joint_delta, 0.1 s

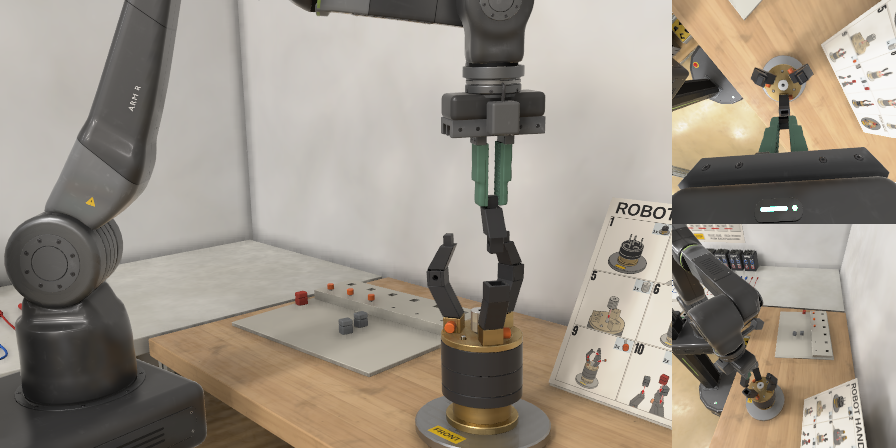R joints 47 32 66 3 82 82, 382 -431 319, 3 4 -100, 77 -64 0, 13. Torso joints 529. Base. Camera -394 -896 466, 72 67 -19, 67 -74 -4

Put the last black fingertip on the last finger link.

R508512516500472494487 B500500500
